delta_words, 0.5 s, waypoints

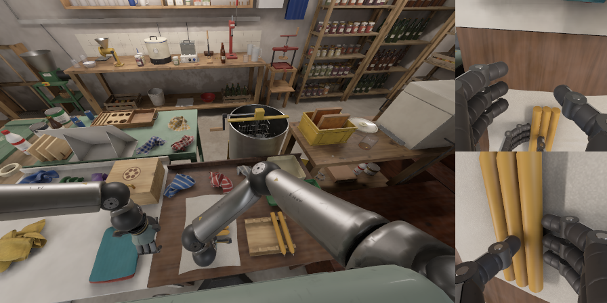R -85 788 207, -5 89 46, 11 46 -88, 23, tips 0 -20 145, 23 20 147, 0 20 147, -23 20 147. L -291 684 167, 0 100 0, -10 0 99, 49, tips 0 34 145, 23 -33 147, 0 -33 147, -23 -33 147. Base. Camera 817, 0 73 69, 100 0 0

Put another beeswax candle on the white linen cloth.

R right 0 open 6t500496500i500502500m500502500r500503500 L tipaway 0 open 1t500500500i500500500m500500500r500500500 B500500500
